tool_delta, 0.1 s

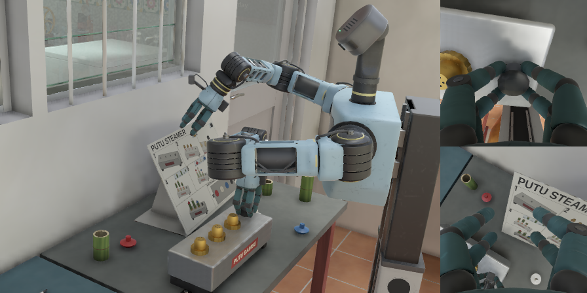R -59 480 1528, -57 82 1, 1 0 100, 46, tips 19 -31 131, 19 31 131, -19 31 131, -19 -31 131. L 127 705 1439, 0 100 0, 41 0 91, 17, tips 19 16 130, 19 -17 131, -19 -17 130, -19 17 131. Base. Camera 826, 2 33 94, 100 -7 0

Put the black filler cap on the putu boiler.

R500501500500500500499t500500500i500500500r500500500 L500501500500500575485t499490496i500521491m500517493r500480491 B500500500
